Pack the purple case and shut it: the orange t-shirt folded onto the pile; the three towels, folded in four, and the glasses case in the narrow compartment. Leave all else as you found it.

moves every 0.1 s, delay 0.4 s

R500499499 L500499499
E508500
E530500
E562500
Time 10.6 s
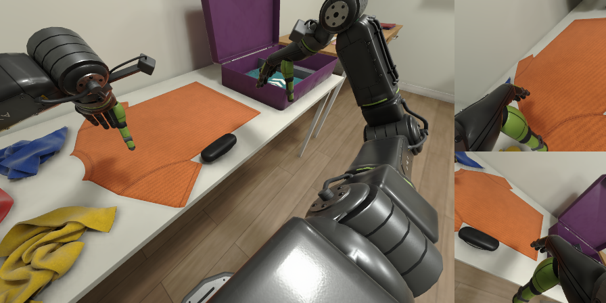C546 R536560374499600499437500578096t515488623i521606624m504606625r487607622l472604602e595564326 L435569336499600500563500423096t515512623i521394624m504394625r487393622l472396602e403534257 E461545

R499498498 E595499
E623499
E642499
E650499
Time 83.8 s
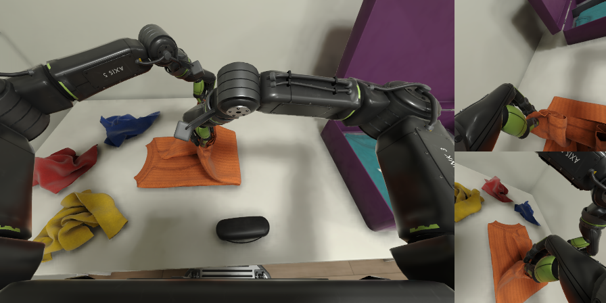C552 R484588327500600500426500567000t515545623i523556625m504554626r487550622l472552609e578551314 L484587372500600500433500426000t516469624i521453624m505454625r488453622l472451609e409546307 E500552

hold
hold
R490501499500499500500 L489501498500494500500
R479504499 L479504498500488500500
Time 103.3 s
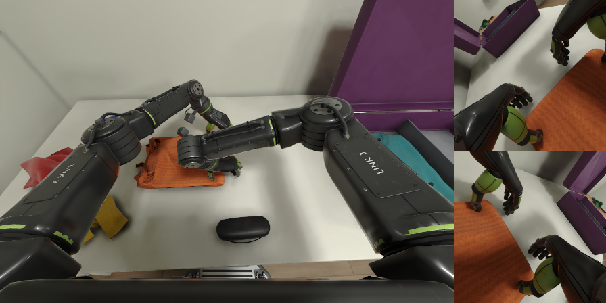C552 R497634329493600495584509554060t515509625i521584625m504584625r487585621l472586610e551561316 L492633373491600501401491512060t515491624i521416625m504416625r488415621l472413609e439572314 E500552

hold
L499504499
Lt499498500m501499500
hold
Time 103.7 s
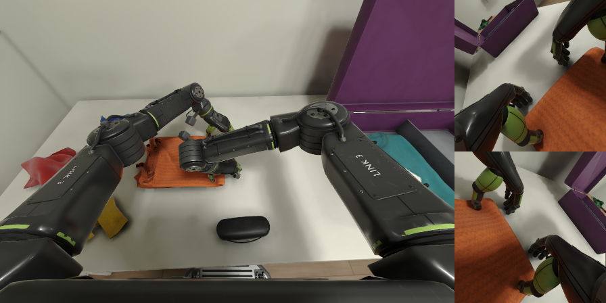C552 R496637330492600495584509554060t515509624i521584625m504584625r487585621l472586610e550563316 L492636374491600502401491513061t515492624i521416625m504416625r488415621l472413609e441573314 E500552

hold
R500502499 Lt499497501
R500504499 Lm500499501
Lt499497500i500500501
R501503499
hold
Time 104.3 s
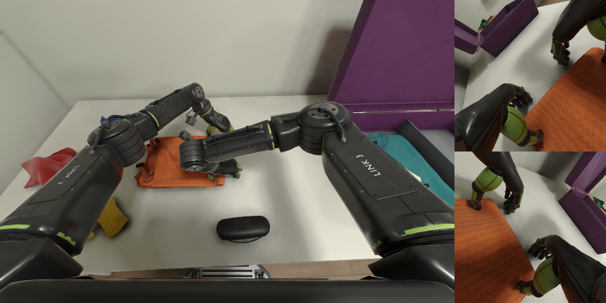C552 R497638330492600495584509554060t515509624i521584625m504584625r487585621l472586610e551563316 L492636374491600502401491513061t515492624i521416625m504416625r488415621l472413609e441573314 E500552

Lt499497500
Rt501506500i500495500m500495500r500495500l500496500 Lt499493500i500504500m500505500r500505500l500504500
L499505498t500494500
R501504499i500495500m500495500r500495500 Lt500495500m500505500r500505500l500504500
Rt500505500i500495500m500495500r500495500l500497499 Lt500499500i500504500m500505500r500505500l500504500
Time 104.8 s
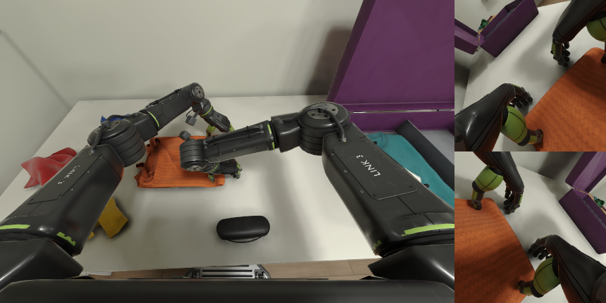C552 R496638330492600495584510554060t515509624i521584625m504584625r487585621l472586610e551564316 L492636374491600502401491513061t515491624i521415626m504416625r488415621l472413609e441573315 E500552

Rt500505500i500495500m500495500r500495500l500497500 Lm500505500r500505500l500504500
Ri500495500m500495500r500495500l500496500 Lt500499500i500504500m500505500r500505500l500504500
Rt500501500i500495500m500495500r500495500l500495500 L499505499t500499500i500504500m500505500r500505500l500504500
Ri500495500m500495500r500495500 Li500504500m500505500r500505500l500504500
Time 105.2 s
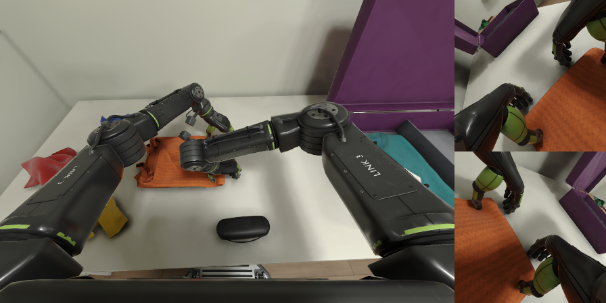C552 R496638330492600495583510554054t515510624i521580625m504579625r488580621l472582610e551564316 L493636374492600502401491513057t515491624i521416626m504420626r488420621l473417609e441573314 E500552

Ri500495500m500495500r500496500l500496500 Li500505500m500505500r500505500l500504500
Ri500495500m500495500r500496500l500495500 Lm500505500r500505500l500504500
Ri500495500m500495500r500496500l500495500 Li500505500m500505500r500505500l500504500
Ri500495500m500495500r500496500l500495500 Li500505500m500505500r500505500l500504500
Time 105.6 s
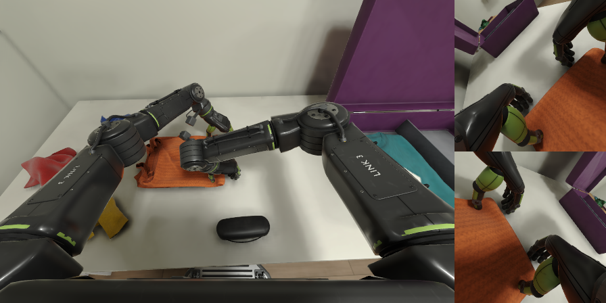C552 R496638330491599495583510554048t514510624i521574625m504573625r488574621l472577609e551564316 L493636374492600501401492513055t515492624i521418626m504427626r488426621l472422609e441573315 E500552

Ri500495500m500495500r500496500l500495500 Li500505500m500505500r500505500l500505500
Ri500495500m500495500r500496500l500495500 Li500506500m500505500r500505500l500505500
Ri500495500m500495500r500496500l500495500 Li500506500m500506500r500505500l500505500
Ri500494500m500495500r500496500l500495500 Li500506499m500506499r500505500l500506500
